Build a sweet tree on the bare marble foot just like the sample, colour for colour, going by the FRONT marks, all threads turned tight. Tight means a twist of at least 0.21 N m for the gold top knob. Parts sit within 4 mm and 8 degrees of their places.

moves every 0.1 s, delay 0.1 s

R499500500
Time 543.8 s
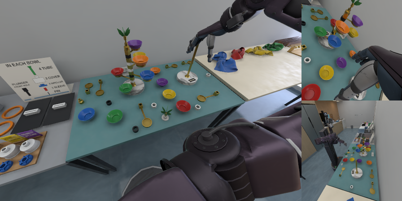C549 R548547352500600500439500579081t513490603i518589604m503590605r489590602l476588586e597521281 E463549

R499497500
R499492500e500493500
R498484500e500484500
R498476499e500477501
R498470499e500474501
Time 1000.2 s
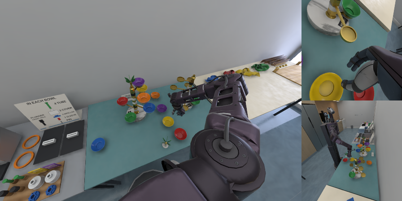C549 R547659356472596495593529523029t513519604i520560605m505559605r492534555l482533549e575563322 E465549

hold
hold
hold
hold
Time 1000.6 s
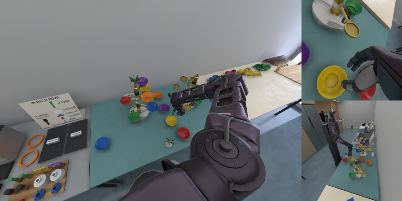C549 R547659356472596495593529523029t513519604i520560605m505559605r492534555l482533549e575563322 E465549

hold
R503500495500499500500t500498500i500502500m500502500
R511503490
R523506482499497501500
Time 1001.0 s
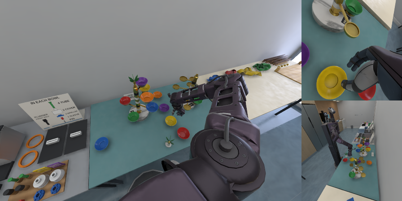C549 R547659355472596495593529523029t513518604i520560605m505560605r492534555l482533549e575563321 E464549

R532508475499496501500
R541511467499495501500
R546513462499494501500
R546513463499494502500
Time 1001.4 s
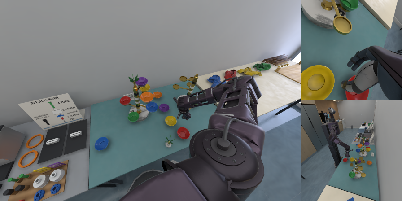C549 R557662347471595492591530527032t513517604i520562605m505561605r492534555l482533549e582562316 E464549

R540510468499495501500
R530507476499496501500
R519505485
R509503492
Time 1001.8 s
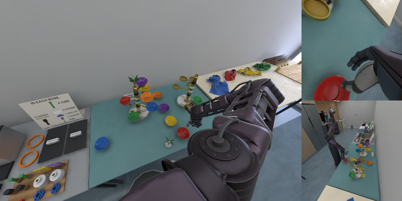C549 R572667335470595489589532533032t513517604i520562605m505561605r492534555l482533549e589559309 E464549

R503501497
hold
hold
hold
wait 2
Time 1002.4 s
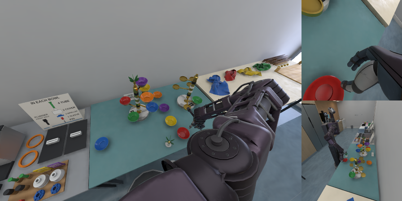C549 R575667333470595489589532533032t513517604i520562605m505561605r492534555l482533549e590559308 E464549

R498500500
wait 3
R498504499t500504500i500496500m500496500l501499501
R496509499t501509498m500497499r500500499l501499500
R494517498t500503500m500497500r500499500l501500500
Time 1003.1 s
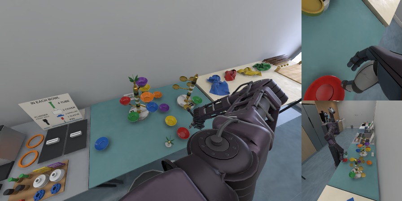C549 R575668333470595489589532533028t513519604i520560605m505559605r492534555l482533550e589559308 E464549

R492523498500499500500t501510498i499496499m500496499r500500499l500500499
R492525497t499497501i500501500m500501501r500500501l500500501
R492523497t500508498i500495499m500497499r500500499l500500499e488520507
R493519497t499496501i501501501m500501501r500500501l500500501
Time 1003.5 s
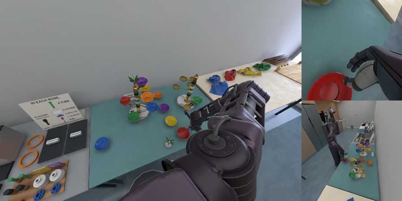C549 R573677333470595488588533534020t513524604i520557605m505557605r492534555l482533550e585565312 E464549

R494515497
R495510498
R497506499i500501500
hold
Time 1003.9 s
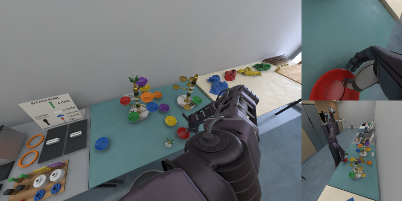C549 R571682332470595488588533534023t512522604i520557606m505557605r492534556l482533550e582570314 E464549

hold
R500500500
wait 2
Rt500505500i500495500m500495500
hold
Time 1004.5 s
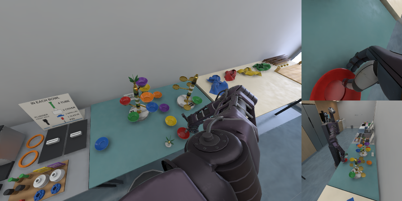C549 R571683332470595488588533534023t512522604i520558605m505557605r492534556l482533550e581571314 E464549

Rt500505500i500494500m500495500
Rt500504500i500494500m500495500
Rt500504500i500494500m500495500
Rt500504500i500494500m500495500
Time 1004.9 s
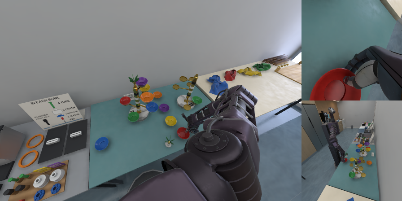C549 R571683332470595488588532534008t512529604i520549606m505549605r492534556l482533550e581571314 E464549

Rt500504500i500494500m500495500
Rt500504500i499494500m500495500
Rt500504500m500495500
Rt500501500m500499499
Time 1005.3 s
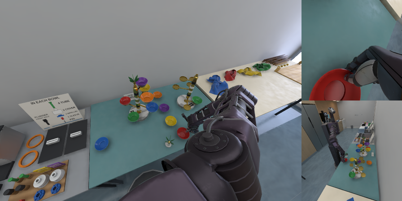C549 R571683332470595488588532534000t512532605i520544606m505545606r492534556l482533550e581571314 E464549

Rt502514494i498493497m499494496r500500498l500500499
Rt504528486i497488494m499488492l501500498
Rt506535478i495484491m498485490r500500497
Rt506534479i495486492l501500498
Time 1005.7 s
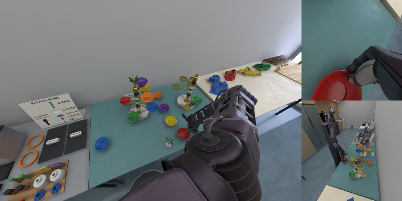C549 R571683332470595488588532534000t511533604i521540605m504543604r492534554l482533549e581571314 E464549

Rt507534479i494486492m499484490r500500498l501500498
Rt506533480i494484492r500500498
Ri494483491r500500498l500500498
hold
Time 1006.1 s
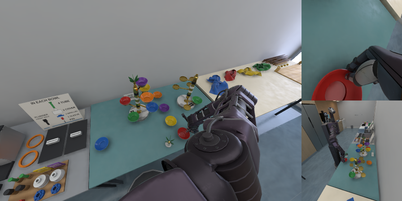C549 R571683332470595488588532534000t512534604i520541605m506543605r492534552l483533547e581571314 E464549

Rr500500498l500500498
R499498499
R499495499r500500498l500501498
R499489500
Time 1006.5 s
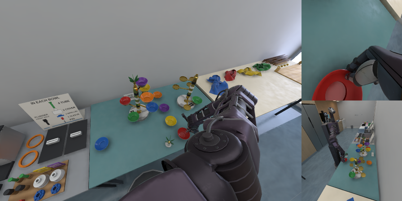C549 R571683332470595488588532534000t512534604i520541605m506543605r492533550l482533545e581571314 E464549

R500481502500501500500
R501473505500503500500r500501499l500501499
R506465514500507500500
R511462524500512500500
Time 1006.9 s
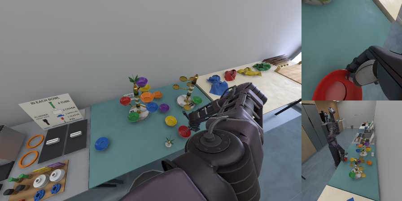C549 R571675333470595489589532532000t512534604i520541605m506543605r492534548l482534543e584567312 E464549

R517461539500518501500
R520464549500523501500t507533480r500501499l500501500
R522468554500525500500
R521474552499524500500
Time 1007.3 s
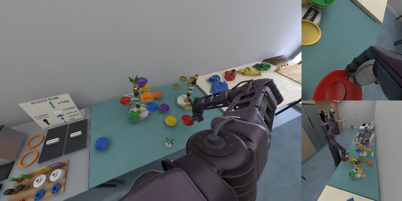C549 R578661348467594497594533510000t512534604i520541605m506543605r492535547l482535543e588560309 E464549

R517482544500520500500
R513491534500515500500
R508499521501509500500
R503504511
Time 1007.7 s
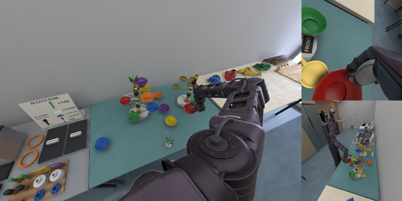C549 R584656364467594504593533487000t512534604i520541605m506543605r492535547l482535543e584562313 E464549

hold
R500502500500501499500
hold
hold
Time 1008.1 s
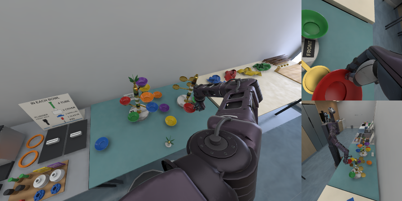C549 R585657366468594505593533484000t512534604i520541605m506543605r492535547l482535543e582564315 E464549

R499499499
R499499501
R500499503
R500500509500500499500
R501502514499500497500
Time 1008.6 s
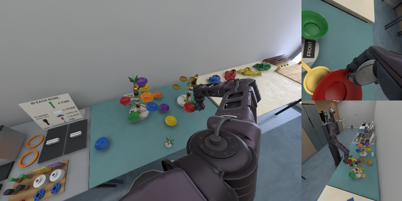C549 R585657367468594505593533484000t512534604i520541605m506543605r492535547l482535543e581564316 E464549

R501503518499500496500
R502503520499500496500
R502502518
R501501513500500498500
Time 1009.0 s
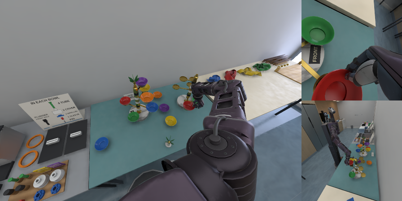C549 R586659375472596504595528484000t512534604i520541605m506543605r492535547l482535543e573570320 E464549

R500500507500500498500
R500500502
hold
R500499499
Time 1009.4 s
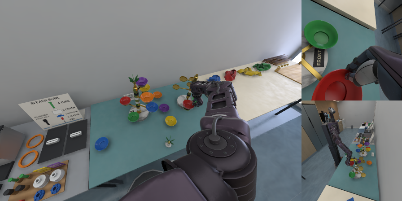C549 R586659377473596503595527484000t512534604i520541605m506543605r492535547l482535543e570572322 E464549

hold
R499499499
R499502499
R499505499
R500507499
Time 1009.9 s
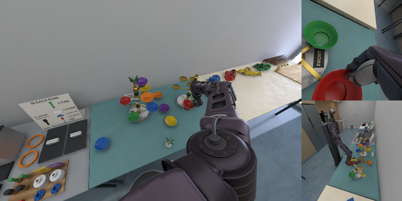C549 R586660377473596504595527484000t512534604i520541605m506543605r492535547l482535543e570572322 E464549

R499507499
R500505498
R499502498
hold
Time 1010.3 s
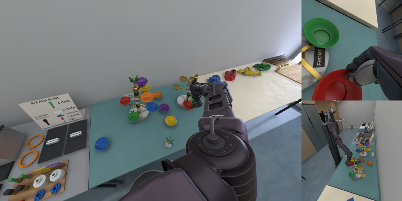C549 R587662377473596503595527484000t512534604i520541605m506543605r492535547l482535543e568575322 E464549

hold
hold
hold
R499498498
hold
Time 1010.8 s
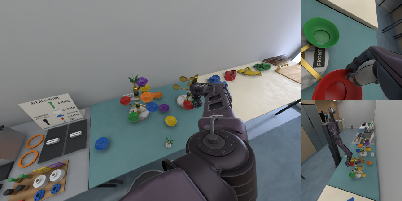C549 R587662377473596503595527484000t512534604i520541605m506543605r492535547l482535543e568575322 E464549

hold
hold
hold
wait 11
Rt507533480i494484492m498483490r499501500
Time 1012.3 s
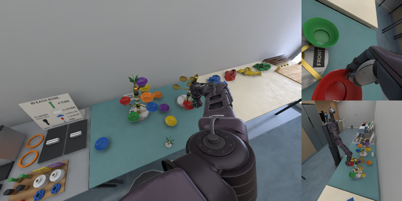C549 R587662377473596503595527484000t512534604i520541605m506543605r492535547l482535543e568575322 E464549

hold
hold
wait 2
Rt503518492i496492497m500492496
Rt500501500i499500500m500499500
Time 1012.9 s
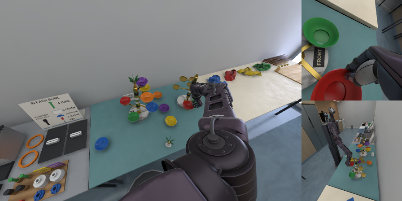C549 R587662377473596503595527484000t513534604i521541605m505543605r491536547l482536543e568575322 E464549

Rt500498500i500502501m500502500
Rt500497499i501506501m499504499
Rt500491499i500512499m499510499r500500501l500500501
Rt500483500i501517499m500516500r500499504l501497503
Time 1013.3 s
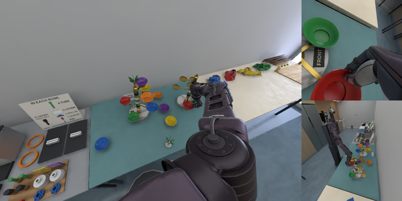C549 R587662377473596503595527484001t512531604i521544606m505545605r491536547l482536543e568575322 E464549

Rt500489500i500513499m500512500r500499503l500499503
Rt500495501i499507500r500499505l500499504
Rm500501500l500499503
Ri499500500r500499504
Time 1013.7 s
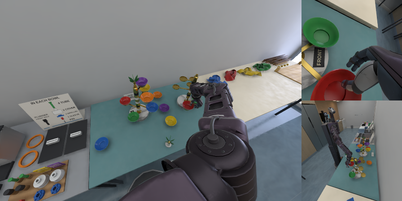C549 R587662377473596504595527484029t512518604i521560605m505560605r491535551l481534547e568575322 E464549

Rt500501500l501499502
hold
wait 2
R500496499
R501492498
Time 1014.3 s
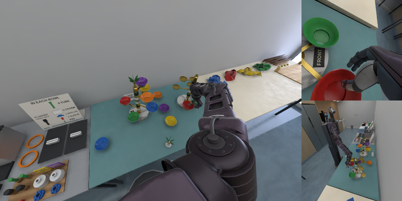C549 R587662377473596504595527484028t512519605i520560605m505559605r491534555l482532550e568575322 E464549

R503486497500499500500
R505479496500498500500
R501473494500493501500
R495470492500488501500
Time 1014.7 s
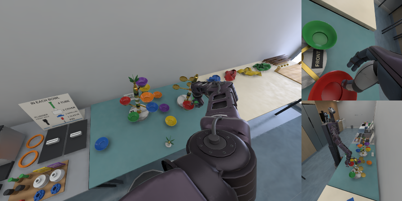C549 R588657376473596503595527486028t512519605i520560605m505559605r491534555l482532550e574569320 E464549

R485471488500480501500
R475475485500474502500
R467478483499468502500
R463480482499465503500
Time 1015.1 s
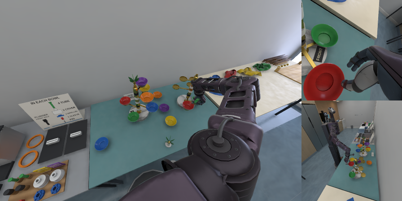C549 R583648372472596497596528506028t512519605i520560605m505559605r491534555l482532550e582561315 E464549

R462481482499464502500
R461481482499464503500
R460481482498464502500
R460481482498464502500
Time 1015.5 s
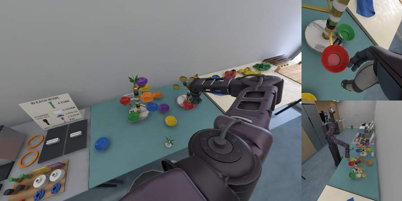C549 R568640365475595482580531552028t512519605i520560605m505559605r491534555l482532550e590555308 E464549

R460481482498464502500
R461481482498464502500
R460481481498464502500
R460481481498464502500
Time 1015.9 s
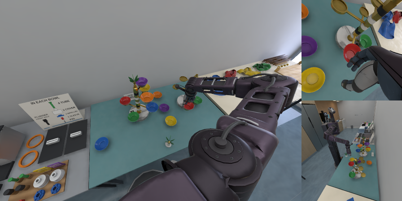C549 R554633358485594470548533581028t512519605i520560605m505559605r491534555l482532550e592553306 E464549

R459481481497464501500
R460481482497464501500
R459483481497464500500
R459486480497464500500
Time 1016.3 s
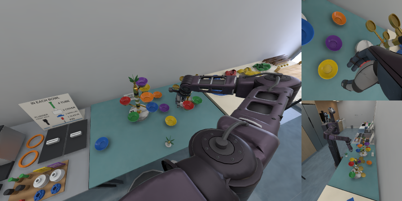C549 R542626352497593464511536593028t512519605i520560605m505559605r491534555l482532550e591553306 E464549

R459490480497464500500
R459494480497464500500
R460497480498464500500
R460499480498464499500
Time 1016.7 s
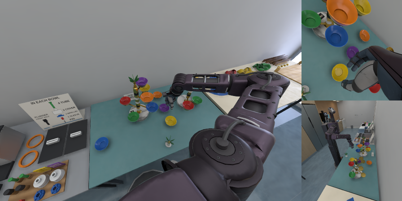C549 R528622344515592464469539587028t512519605i520560605m505559605r491534555l482532550e587555311 E464549

R460499480498464499500e478504522
R459499480498464499500e474503523
R460499479498464499500e471502523
R461500478498464498500
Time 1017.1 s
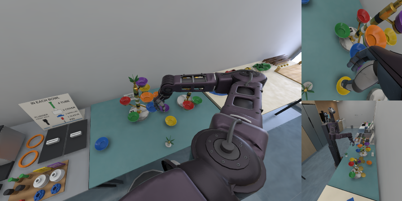C549 R514622337531591472434541562028t512519605i520560605m505559605r491534555l482532550e579557319 E464549

R461500478499464498500
R460500479499464498500
R460500478499464498500
R461500478499465498500
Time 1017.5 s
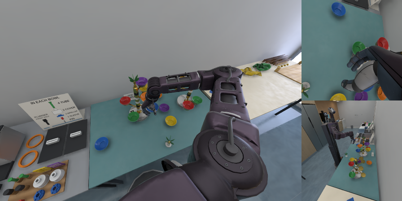C549 R500622330543590489414544525028t512519605i520560605m505559605r491534555l482532550e566559327 E464549

R462503478500464498500e456499517
R462507478500464498500e451497515
R462512478501464498500e449500512
R463518478501465498500e450507508
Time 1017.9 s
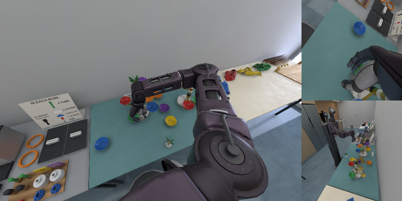C549 R484624322546588512415548479028t512519605i520560605m505559605r491534555l482532550e544560335 E464549

R463524478501464499500
R464527478501464499500
R464528478501464499500
R464529477501464498500
